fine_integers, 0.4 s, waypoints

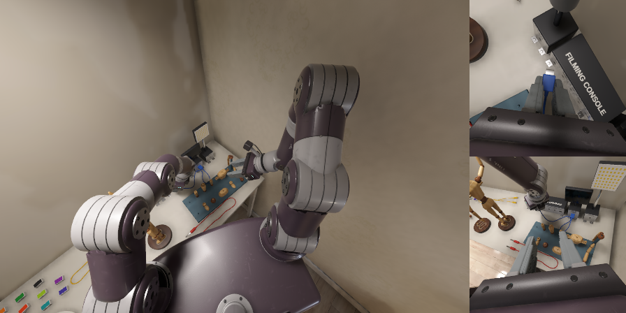R 349 -141 318, 44 64 -63, 82 -57 0, 41. L 476 132 91, 11 43 -89, 97 -25 0, 20. Base. Camera 10 -25 917, 54 -20 -82, -34 -94 0
34882,-14079,31753,-22387,-11723,-10681,4055,47621,13195,9140,-22166,-17248,-5228,1987,0,0,0

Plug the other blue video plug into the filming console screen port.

34878,-14161,31735,-22386,-11716,-10673,4055,50720,5055,10326,-25824,-12426,-6227,0,13,11,3
